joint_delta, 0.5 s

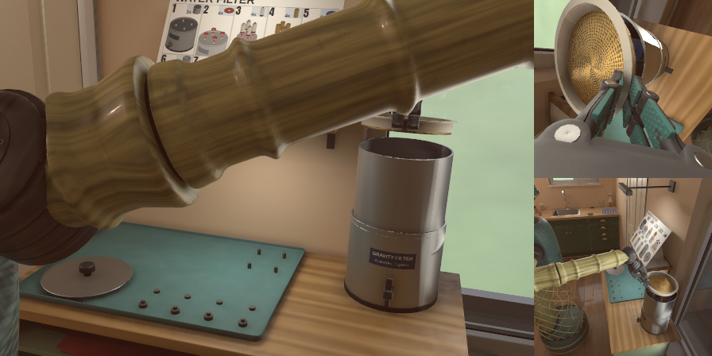R joints 141 62 41 101 -82 -57 -64, 813 -467 430, 50 6 -87, -86 -8 -50, 12. Torso joints 728. Base. Camera -292 -593 631, 89 33 -30, 36 -93 3

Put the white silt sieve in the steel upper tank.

R484487499483499521498488 B500500500
